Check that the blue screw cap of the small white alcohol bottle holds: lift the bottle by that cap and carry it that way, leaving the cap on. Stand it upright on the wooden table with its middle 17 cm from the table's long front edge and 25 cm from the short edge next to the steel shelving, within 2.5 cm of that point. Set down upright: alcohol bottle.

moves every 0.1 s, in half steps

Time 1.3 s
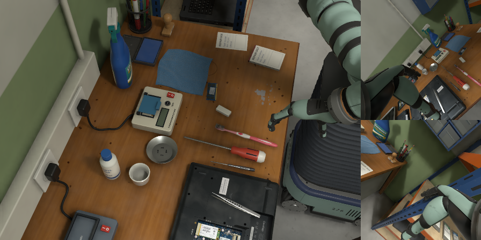C557 R574702553500600500403500526081t513490603i518589604m503590605e661678580 L556676355500600500597500474081t513510603i518411604m503410605e571644416

R502496499 L502498499
Lm500501500
Li498500500m500516499
Li497500500m500537488
Li496500500m501547468
Li497500500m502536463
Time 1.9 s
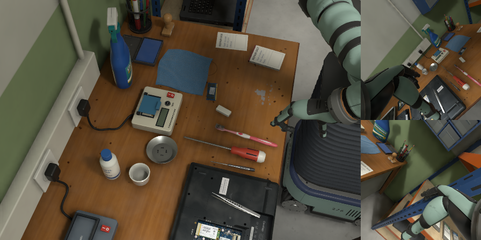C557 R574701553500600500403500526081t513490603i518589604m503590605e661678580 L556676355500600499597499474069t513510603i515411604m504447593e571644416

Lm501517472
Li499500500m501504488
Lm500502494
Lm500500496
L491496496496500501500m500500497
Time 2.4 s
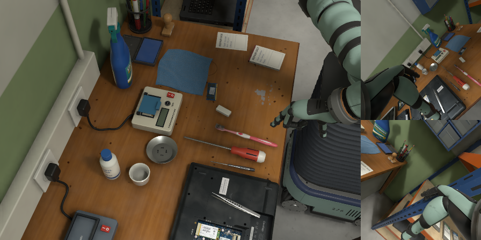C557 R574701553500600500403500526081t513490603i518589604m503590605e661678580 L555676355500600499597500474061t513511603i513411604m505464563e571644416

L475494492487498503500
R500498498 L460494488478496505500
L444492484470496505500
L437490480466496506500
L435492480465494508500
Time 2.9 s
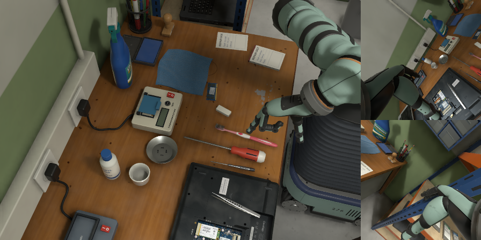C557 R574702553500600500403500526081t513490603i518589604m503590605e661678580 L541674351497596474597497478061t513511603i513411604m505463563e560657418

L437492480465494508500
L437492480465494508500
L435492480465494508500
L435492478465496508500
L435492478465496508500
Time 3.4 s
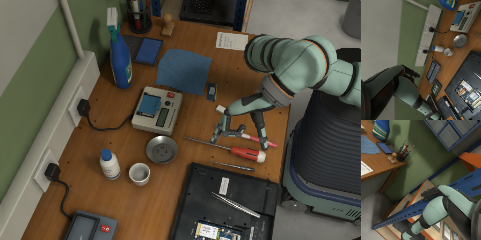C557 R574702553500600500403500526081t513490603i518589604m503590605e661678580 L524672345494584446599497484061t513511603i513411604m505463563e547683412

L435494478465496508500
L435494480465496508500
L435494480465496510500e493588428
L437494478465496510500
L437494478465496508500
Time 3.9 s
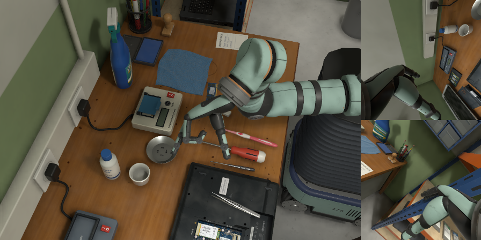C557 R574701553500600500403500526081t513490603i518589604m503590605e661678580 L505670339493562422599498489061t513511603i513411604m505463563e543706394

L435492478463496507500
L435492478463496509500
L435492478465496510500
L435492480465496510500
L435492478463496509500
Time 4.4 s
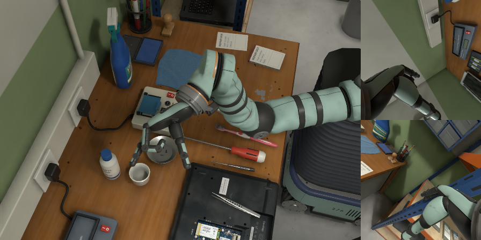C557 R574702553500600500403500526081t513490603i518589604m503590605e661678580 L485668332495529404600502495061t513511603i513411604m505463563e545714385

L435492478463496509500
L435492478463496507500
L436492476463496507500
L436490476463496509500
L436490476463496509500
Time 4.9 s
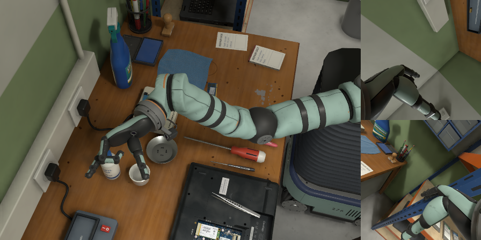C557 R574702553500600500403500526081t513490603i518589604m503590605e661678580 L468666327500499400600506499061t513511603i513411604m505463563e545713381

L443492480468498506500
L456492485474500504500
L474492489483502504500
L493492494
hold
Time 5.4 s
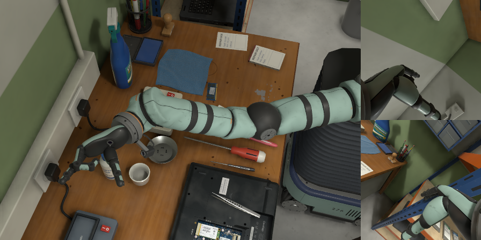C557 R574701553500600500403500526081t513490603i518589604m503590605e661678580 L457665323501479402599510499061t513511603i513411604m505463563e545704378

hold
L504496501500500500500
hold
L506494500498500500500
L510484492487498495500
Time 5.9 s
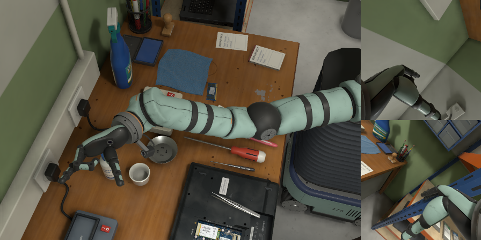C557 R574702553500600500403500526081t513490603i518589604m503590605e661678580 L457664323501477403600509499061t513511603i513411604m505463563e545704378

L515464481459496484500
L520440476421492468500e520522445
L520428495384488453500e532532421
L510438535351484436500e546536408
L491482584326480422500e558530399
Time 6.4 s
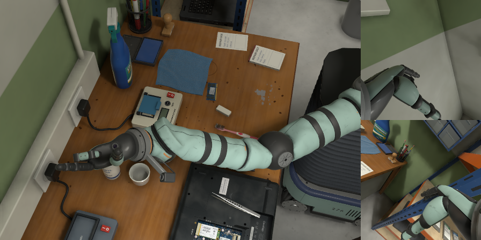C557 R574701553500600500403500526081t513490603i518589604m503590605e661677580 L458648328481407468594473521061t513511603i513411604m505463563e552710362

L474558621309480415500e569518398
L470644629304488412500
L488712606314498412500e574490418
L518742566335508420500e570480433
L545724528365516431500e553476453
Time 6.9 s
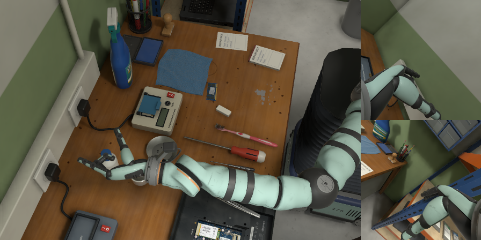C557 R574701553500600500403500526081t513490603i518589604m503590605e661678580 L453700356433501574574492567061t513511603i513411604m505463563e572710338

L549666500404516445500
L537594493445510466500
L517534496477506486500
L506504500
hold
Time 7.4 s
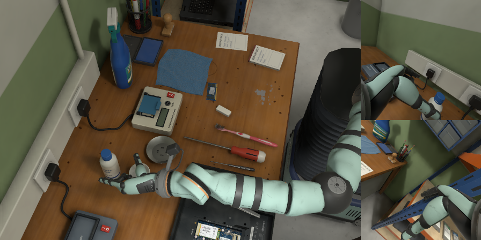C557 R574702553500600500403500526081t513490603i518589604m503590605e661677580 L460720355442541571578500563061t513511603i513411604m505463563e577706333

hold
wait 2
L504494501
L506492501
hold
hold
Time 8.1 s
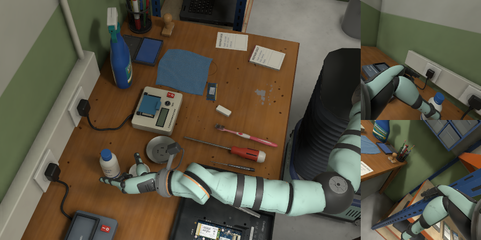C557 R574701553500600500403500526081t513490603i518589604m503590605e661677580 L460719355442541571578500563061t513511603i513411604m505463563e578706333

hold
L489508518t500496501i500504501
L475520535t500491501i500509501
L472522536t500489501i500511501
L475518533t500487500i500513500
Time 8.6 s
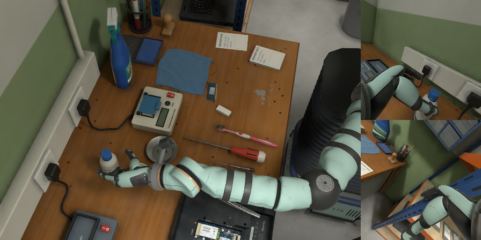C557 R574702553500600500403500526081t513490603i518589604m503590605e661677580 L455724362443541571578500563046t513501605i513421605m505463563e573710337

L480514530t500488500i500513500
L485510527t500488500i500512500
L487508519t500496500i500504500
L490506516t500491500i500508500m500500498
L495502511t500497500i500502500m501500500
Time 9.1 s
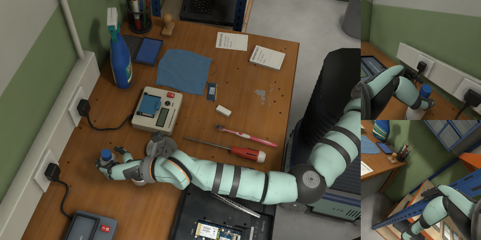C557 R574701553500600500403500526081t513490603i518589604m503590605e661677580 L450727368442541571578500563025t513487605i513436605m505463562e568714342

L499500506t500497500m500500501
Lt500496499i500505499m500500501
Lt499500500i500499500
Lt500499500i500502500
Lt500494500i500505500
Lt500488500i500511500
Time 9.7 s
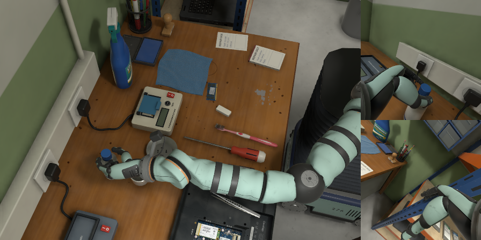C557 R574701553500600500403500526081t513490603i518589604m503590605e661677580 L450727368442541571578500563017t513482604i513441605m505463563e567715343

Li500511500
Lt500499500i500501500
Lt501495498i501506498m500500498
Lt501488496i502512496m500500497
Lt501485495i502514495
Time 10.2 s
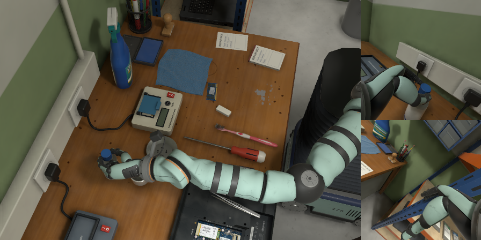C557 R574702553500600500403500526081t513490603i518589604m503590605e661677580 L450727368442541571578500563011t513477604i513445605m505463560e567715343

L504494501t501484495i502515495m500500497
L504486501m500500497
L504474501t502485496
L505456503m500500497
L509442504
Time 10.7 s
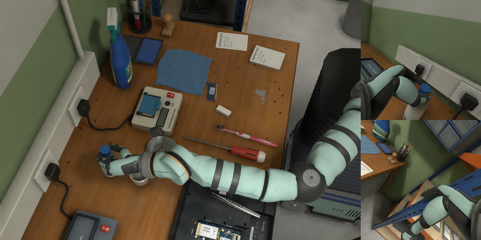C557 R574701553500600500403500526081t513490603i518589604m503590605e661677580 L450721368442541571578500563011t512477604i513445605m505463556e567712342

L513438507
L516440510m500500498
L512462509
hold
Lm500499498
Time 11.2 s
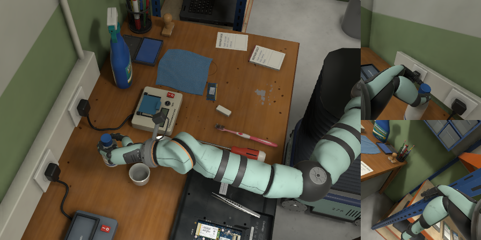C557 R574702553500600500403500526081t513490603i518589604m503590605e661677580 L452712370442541571577500563011t512477604i513445605m505463554e568707341

hold
hold
L519490513500508500500
L537484526500518500500
L558478541500526500500
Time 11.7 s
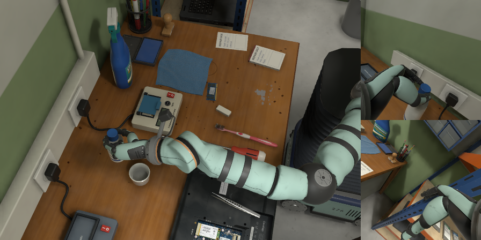C557 R574701553500600500403500526081t513490603i518589604m503590605e661677580 L457710374449541576583500556011t512477604i513445605m505462552e570706339

L573476555500530500500
L581478564500532500500
L584482566500532500500
L584484566500530500500
Re494502500 L582486566500530500500e531470485
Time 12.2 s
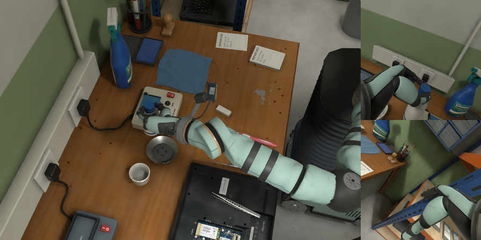C557 R574701553500600500403500526081t513490603i518589604m503590605e661677580 L480706392471541587595501531011t512477604i513445605m505462552e581698331

L584488566500530498500e528474488
L584490566500528498500e523482491
L585490564500530500500e518492492
L585494564500530500500e515508491
L587496563502530500500e508524492
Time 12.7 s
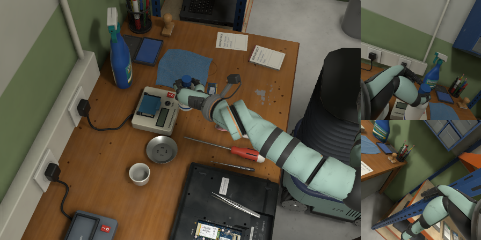C557 R574702553500600500403500526081t513490603i518589604m503590605e661677580 L502705410495541591600500506011t512477604i513445605m505462552e588691329

L587500563502532500500e504528493
L585504563500534500500e495532497
L585506564500536498500
L580510561500536498500
L573516555500536500500
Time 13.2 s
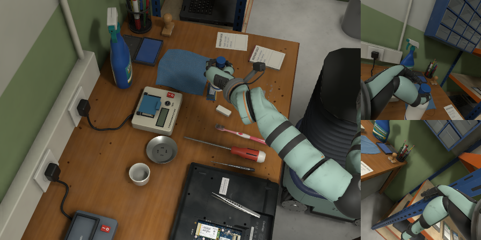C557 R574701553500600500403500526081t513490603i518589604m503590605e661677580 L525708428523541588597500475011t513477604i513445605m505462552e587698328

L564522549500538500500
L555526543500538500500
L545530536500538500500
L536536530502534500500
L527546523502524500500
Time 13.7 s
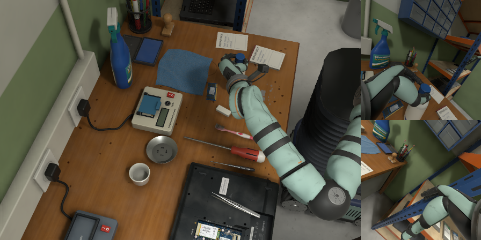C557 R574702553500600500403500526081t513490603i518589604m503590605e661677580 L537716437549540577585500447011t512477604i513445605m505462552e579715333

L521550516500512500500
L513542507
L508530502
L504520499
L502510500
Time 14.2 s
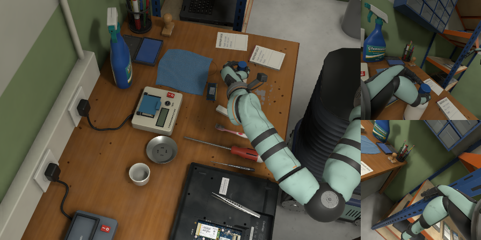C557 R574701553500600500403500526081t513490603i518589604m503590605e661677580 L540727440553540575582500442011t512477604i513445605m505462552e579723335

hold
L502498499
L502498499
hold
Lt502488497i502511497
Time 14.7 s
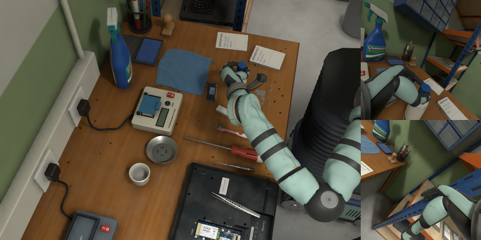C557 R574701553500600500403500526081t513490603i518589604m503590605e661677580 L540727440553540575582500442011t513477604i513445605m505462552e579724335

Lt500496499i500504499
Lt500501500i500499500
Lt500501500i500499500
Lt500502500i500498500
Lt500502500i500498500
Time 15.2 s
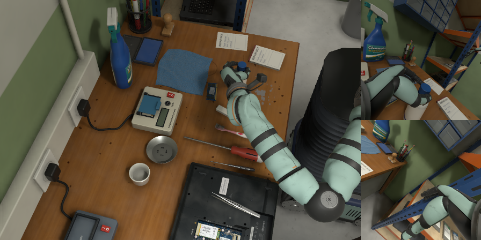C557 R574702553500600500403500526081t513490603i518589604m503590605e661677580 L540727440553540575582500442015t513479604i513442605m505462552e579724335

Lt500504500i500496500
Lt500504500i500497500
Li500497500m500501504
Lm500502506
L500496498t500503500i500497500m500501507
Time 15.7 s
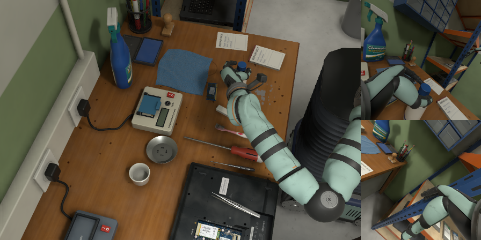C557 R574702553500600500403500526081t513490603i518589604m503590605e661677580 L540727440553540575582500442020t513483604i513438605m505463556e579724335

L493490488t500508500i500492500m500500505
L484482473t500508500i500492500m500499504
L472464456
L463448441m500500502
L462438439e496484499
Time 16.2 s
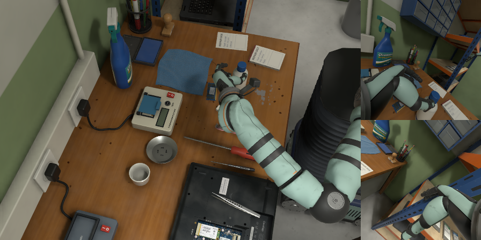C557 R574701553500600500403500526081t513490603i518589604m503590605e661677580 L533719429553541575582500442032t513491604i513430605m505463562e581721333

L464438446e488500507
L481460468e487510509
L494486490
hold
hold
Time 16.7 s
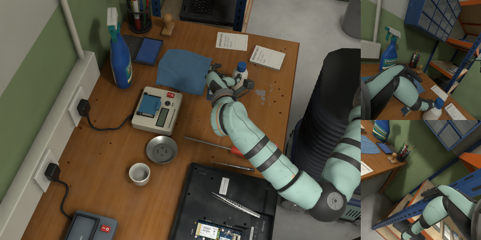C557 R574702553500600500403500526081t513490603i518589604m503590605e661678580 L528712423553540575582500442032t513491604i513430605m505463562e579721334

hold
hold
hold
L502500499
hold
hold
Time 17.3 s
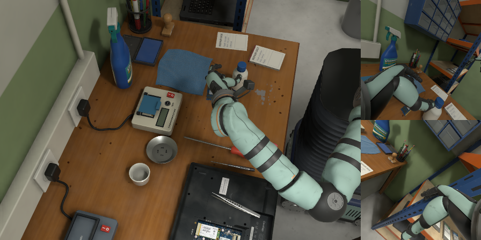C557 R574701553500600500403500526081t513490603i518589604m503590605e661678580 L529713423553540575582500442032t513491604i513430605m505463562e579721334

hold
hold
hold
hold
hold
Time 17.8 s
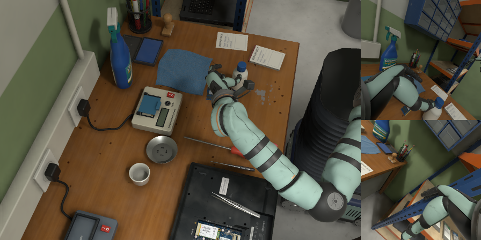C557 R574701553500600500403500526081t513490603i518589604m503590605e661678580 L529713423553540575582500442032t513491604i513430605m505463562e579721334

hold
hold
hold
hold
hold
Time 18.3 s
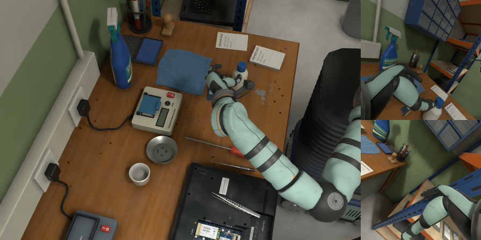C557 R574701553500600500403500526081t513490603i518589604m503590605e661678580 L529713423553540575582500442032t513491604i513430605m505463562e579721334

done
